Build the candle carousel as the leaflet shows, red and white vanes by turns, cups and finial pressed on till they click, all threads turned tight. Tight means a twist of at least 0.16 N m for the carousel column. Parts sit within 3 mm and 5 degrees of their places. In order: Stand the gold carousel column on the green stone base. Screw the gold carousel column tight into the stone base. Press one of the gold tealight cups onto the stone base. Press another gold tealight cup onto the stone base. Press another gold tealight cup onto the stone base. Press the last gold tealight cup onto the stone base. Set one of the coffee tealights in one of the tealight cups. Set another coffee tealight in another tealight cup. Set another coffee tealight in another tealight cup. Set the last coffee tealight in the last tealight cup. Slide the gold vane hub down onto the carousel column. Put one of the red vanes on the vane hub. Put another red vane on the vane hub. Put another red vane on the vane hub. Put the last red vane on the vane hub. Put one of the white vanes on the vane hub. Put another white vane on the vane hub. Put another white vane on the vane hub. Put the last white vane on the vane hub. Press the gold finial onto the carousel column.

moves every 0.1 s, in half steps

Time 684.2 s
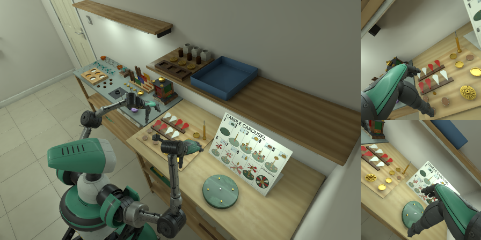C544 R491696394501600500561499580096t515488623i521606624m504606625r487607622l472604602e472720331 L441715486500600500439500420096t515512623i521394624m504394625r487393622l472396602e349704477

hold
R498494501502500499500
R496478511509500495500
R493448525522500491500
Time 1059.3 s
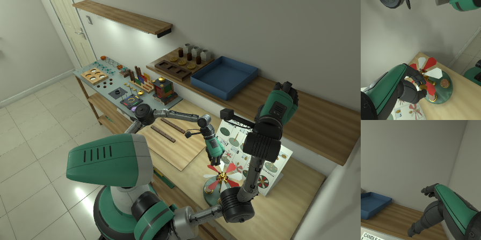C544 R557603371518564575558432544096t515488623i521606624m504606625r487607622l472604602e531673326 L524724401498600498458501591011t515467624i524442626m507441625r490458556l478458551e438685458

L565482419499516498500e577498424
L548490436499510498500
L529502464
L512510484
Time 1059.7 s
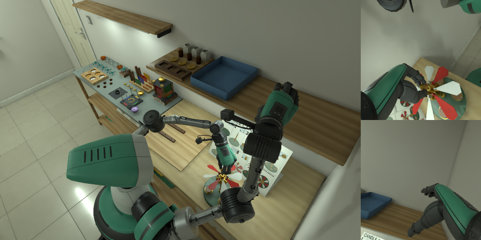C544 R557603371518563575558431544096t515488623i521606624m504606625r487607622l472604602e531673326 L533723389498600498464501593011t516467625i524442626m507442625r490457556l478458551e451685445

L503510497
hold
hold
hold
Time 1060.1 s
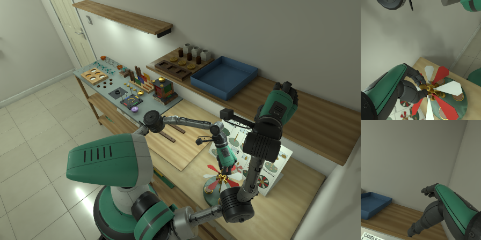C544 R556603371518563575558431544096t515488623i521606624m504606625r487607622l472604602e531673326 L533724389499600498464502593011t516467625i524442626m507442625r490457556l478458551e451686444

Lt501490497m499503498
hold
hold
hold
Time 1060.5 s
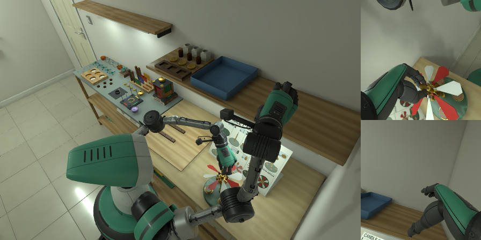C544 R557603371518563575558432544096t515488623i521606624m504606625r487607622l472604602e531673326 L533724389499600498464502593011t516467625i524441626m506442625r490457556l478458551e451686444

L497502497503500500500t500493498i499505498m500502499r500500501l501500501
L498506494504500499500r500500502l501501501
L499508496l501501502
L499508498
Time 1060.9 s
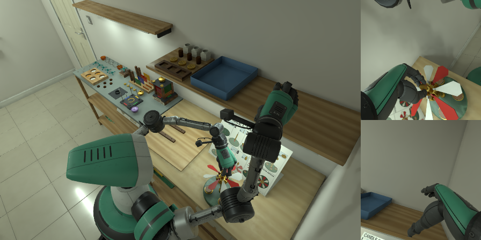C544 R557603371518563575558431544096t515488623i521606624m504606625r487607622l472604602e531673326 L533725388499600500464500593011t515467625i524442626m506441625r490457557l479459552e451685444

L498508501
L498508501
L500506500
hold
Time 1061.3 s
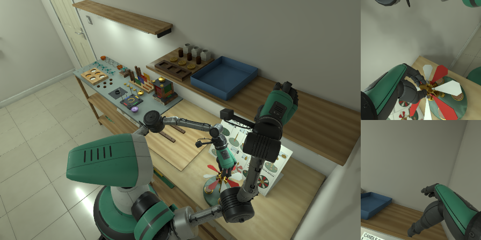C544 R556603371518563575558431544096t515488623i521606624m504606625r487607622l472604602e531673326 L533727388499600500464500593011t515467624i524442626m506441625r490457558l479459553e451686445

hold
hold
hold
hold
hold
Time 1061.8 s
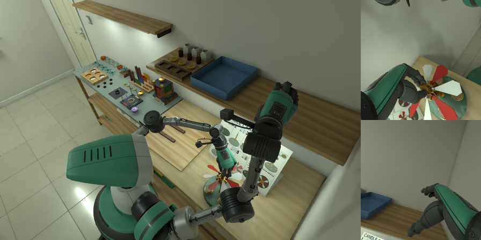C544 R557603371518563575558431544096t515488623i521606624m504606625r487607622l472604602e531673326 L533727388499600500464500593011t515467625i524442626m506441625r490457558l479459553e451686445

L497500500
hold
hold
hold
L498500501t501497499i499503499m500501500
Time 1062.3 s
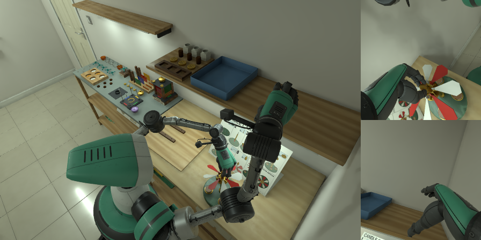C544 R557603371518563575558432544096t515488623i521606624m504606625r487607622l472604602e531673326 L532727388499600500464500593011t515467624i524442626m506441625r490457558l479459553e451686445

L498502501t501500500i500501500m500501500
Lt500501500i500499500m500499500
L500496500t500502500i500498500m500498500
L500484500t500502500i500498500m500497500
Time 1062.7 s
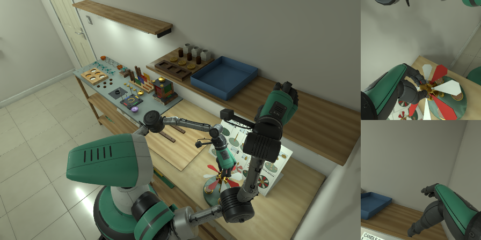C544 R557603371518563575558431544096t515488623i521606624m504606625r487607622l472604602e531673326 L532727388499600500464500593014t515469625i524440626m506440625r490457558l479459553e451686445

L499474498i500498500
L499480498
Lt500499500i500498500r500500502l500501502
Ll500500503
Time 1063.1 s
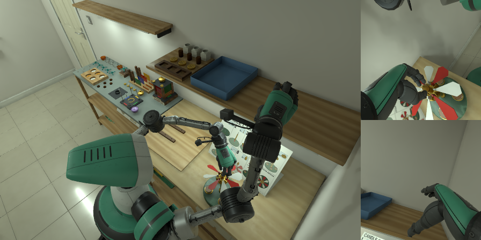C544 R556603371518563575558431544096t515488623i521606624m504606625r487607622l472604602e531673326 L532724388499600500464500593017t515470625i524438626m506438625r490457558l479459553e451685445

Lm500499500r500503504l500501503
Lt500496500i499505500m500502500r500502507l500501505
L500496500t500494500i499507500m500505500
L500494500t500494500
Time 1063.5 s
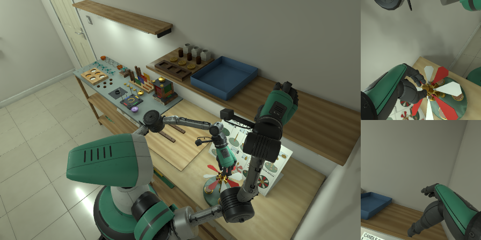C544 R557603371518563575558432544096t515488623i521606624m504606625r487607622l472604602e531673326 L532724388499600500464500593011t515466625i524441626m506440625r490460565l478461558e451685444

Lt501496499i500504499m500501500r500500501
L498500501t501486495i499507497m500506497r500500498l501500499
L498504501t500499500i500500499m500501500r500501500l501500501
L500508500t500503501i500498501r500500501
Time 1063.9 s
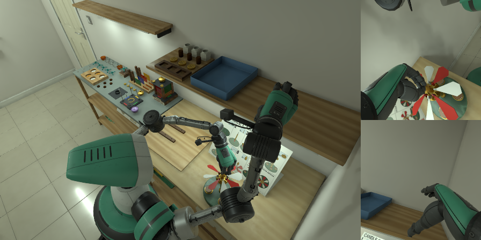C544 R557603371518563575558431544096t515488623i521606624m504606625r487607622l472604602e531673326 L532723388499600500464500593000t516458623i523447624m506444624r490460565l479461559e451685445

L500510500t500502501i500499501m500499501r500500501l500500501
L499512498t500496498i500502499m500501499r500499498l500500498
L498516501r500500497
L498522501i500502499r500500497l501500497e501502502
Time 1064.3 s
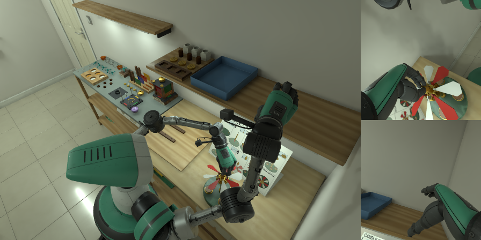C544 R556603371518563575558431544096t515488623i521606624m504606625r487607622l472604602e531673326 L532725388500600499464500593002t515461623i524445624m506443624r490460564l479461558e451686445

L498526501r500500497
L498534501l500500498
L498540501503502503500r500499498
L498544501r500499499
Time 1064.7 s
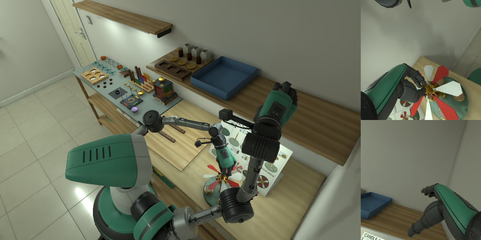C544 R556602371518563575558431544096t515488623i521606624m504606625r487607622l472604602e531673326 L533726388501600499464501593003t515462623i524445625m506443623r490460562l479460556e450686445

Lt501495499r500499500
Lr500500501l500500501
hold
hold
L498516501t501496499i500501500m500501501
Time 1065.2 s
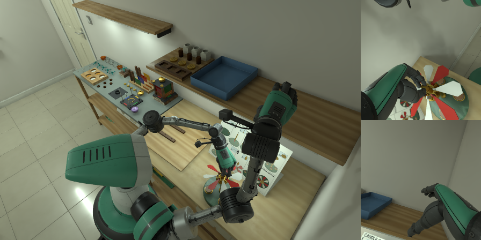C544 R556602371518563575558431544096t515488623i521606624m504606625r487607622l472604602e531673326 L533726388501600499464501593005t515464624i524445624m505443622r490459562l478461556e451686445

L500494500t500499500i500499500m500500501l500500499
L500482500t500501500m500499500r500500499
L502472499500498500500t500502500i500498500m500498499
L510472499500492500500t500503500i500498500m500497500
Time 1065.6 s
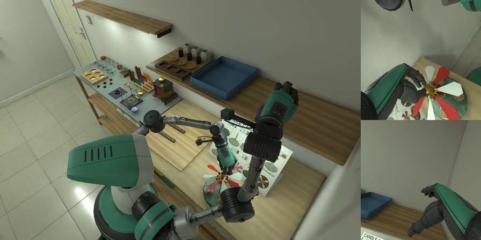C544 R557603371518564575558432544096t515488623i521606624m504606625r487607622l472604602e531673326 L533722388499600500463500593007t515465624i524444625m505442622r490459561l478461556e451685444

L523480499500482500500t500505500i500493500m500495501r500500502l500500502e507480481
L544490496502468499500t500505500i500493500m501496502
L561496494502456499500i500494501m501497502r500501503l501501502
L557502492500462500500m501498502r500500502l501500502e522506467
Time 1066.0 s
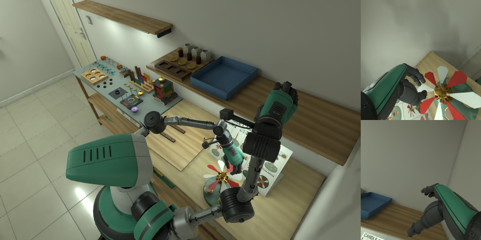C544 R556603371518563575558431544096t515488623i521606624m504606625r487607622l472604602e531673326 L543720387499600501442499581018t514470624i524436625m506437625r490460564l478461558e453681438

L543502494500472500500r500500502
L523502499m500499500
Lr500500501l500500501
L500500500500498497500
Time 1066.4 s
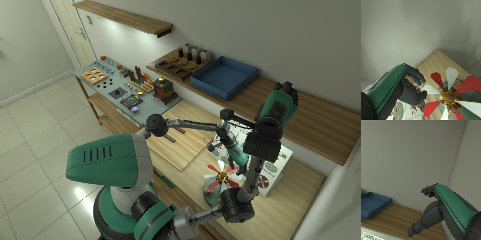C544 R556603371518563575558431544096t515488623i521606624m504606625r487607622l472604602e531673326 L547720387499600500435499576020t515470624i524436626m506436625r490459566l479461559e456683434

hold
L500500500500500500500
hold
hold
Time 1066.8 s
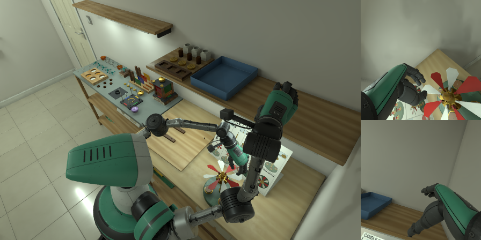C544 R557603371518563575558431544096t515488623i521606624m504606625r487607622l472604602e531673326 L548721387499600501434499575020t515470624i524436626m506436625r490459566l479461560e456683435

hold
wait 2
Lt505499501i500495501m500499501
Lt528486497i502474501m500487504r500501507l500500501
Lt546468485i503449492m500454503r498493532l499499516
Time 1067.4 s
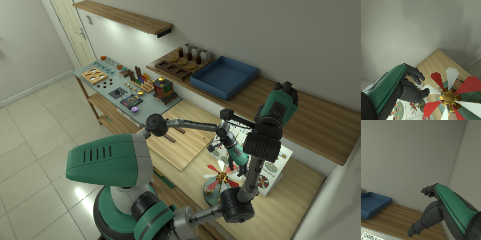C544 R557603371518563575558431544096t515488623i521606624m504606625r487607622l472604602e531673326 L547721387499600500434499575025t532464624i525420627m506428628r490461570l478461561e456683435

Lt545451469i502436477m499427488r493453553l493478540
Lt521444458i500451475m498431476r491408533l482435536
Lt497454462i499475483m498457474r491409502l481420509
Lt491475479i500490492m499483485r499444482l487440486
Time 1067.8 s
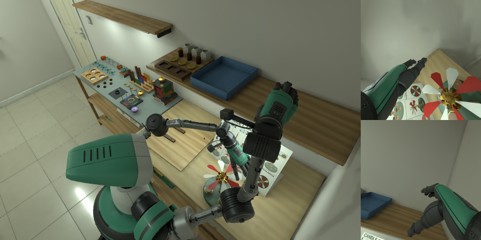C544 R557603371518563575558431544096t515488623i521606624m504606625r487607622l472604602e531673326 L547721387499600500434499575031t564402578i526362603m505351606r480369610l460391597e456683435

Lt494494495i499500501m499496496l497476485
Lt499508507i494522517m499521515r503505504l500496496
Lt493521513i490555527m499568520r503543517l502520513
Lt482534512i493578520m501599488r506586498l511561511
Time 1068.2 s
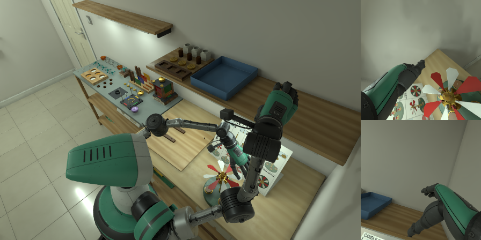C544 R557603371518563575558431544096t515488623i521606624m504606625r487607622l472604602e531673326 L547721387499600500434499575002t556412586i518396625m504395626r484389618l461392597e456683435

Lt469542501i497567506m502581458r507585461l517577482
Lt471535493i500540497m502539455r505552451l514557462
Lt479524493i500513497m501509478r502515467l509521462
Lt491509496l503502482
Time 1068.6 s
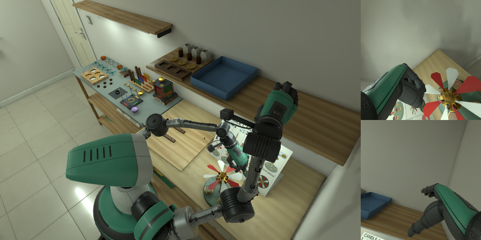C544 R556603371518563575558431544096t515488623i521606624m504606625r487607622l472604602e531673326 L547721387499600500434499575000t524453582i517449625m506456579r490460572l477461564e456683435

Lt497503498i500502500m500500495r500501494l501500493
Lt498502498i500503499r500499495
Lr500499496
hold
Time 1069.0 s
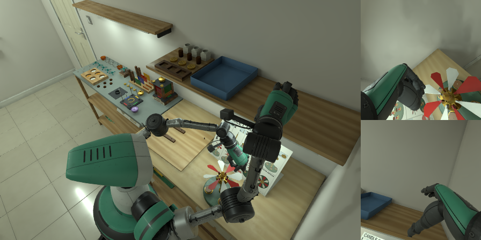C544 R557603371518563575558431544096t515488623i521606624m504606625r487607622l472604602e531673326 L547721387499600500434499575000t522456580i517454624m506456575r490460566l478461560e456683435

Li500498501
Lt499500500i500498501
hold
hold
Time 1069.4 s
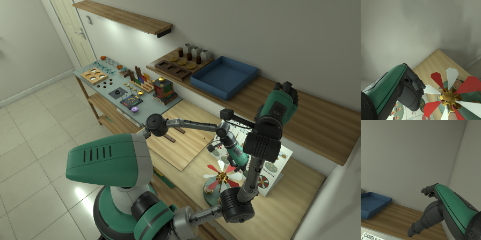C544 R557603371518563575558431544096t515488623i521606624m504606625r487607622l472604602e531673326 L547721387499600500434499575000t521456580i518452625m506456575r490460566l478461560e456683435

L494504500497486497500
L490510498496472495500e478492535
L486512499493458492500e466488546
L485512498492446488500e458462537
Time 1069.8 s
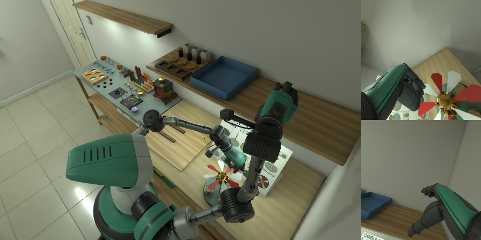C544 R557603371518563575558432544096t515488623i521606624m504606625r487607622l472604602e531673326 L546723387504600497418505558000t521456580i517452625m506456575r490460566l478461560e452681441

L485510498492438485500
L485508495492438485500
L485510492494438484500
L486512491495436486500
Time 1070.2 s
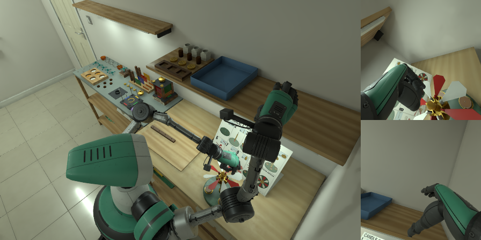C544 R556603371518563575558431544096t515488623i521606624m504606625r487607622l472604602e531673326 L543725386517599498403517516000t521456580i517452625m506456575r490460566l478461560e443665439

L486512493498436486500e492446440
L488512495500436484500e511486461
L490510495501440486500e526512475
L490510495502448487500e535526477
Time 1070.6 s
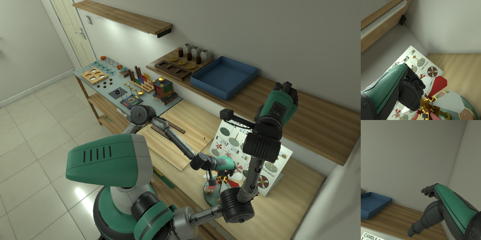C544 R556603371518563575558431544096t515488623i521606624m504606625r487607622l472604602e531673326 L541728385526596508408527473000t521456580i517452625m506456575r490460566l478461560e444659430

L492510494502460490500e531526484
L492510494502474493500e525526492
L495504497500486497500e513516497
hold
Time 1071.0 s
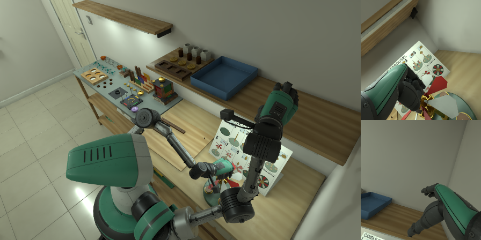C544 R557603371518563575558431544096t515488623i521606624m504606625r487607622l472604602e531673326 L540729384528595513415531458000t521456580i517452625m506456575r490460566l478461560e449664428

hold
hold
hold
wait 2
L498508501501500502500e505508503
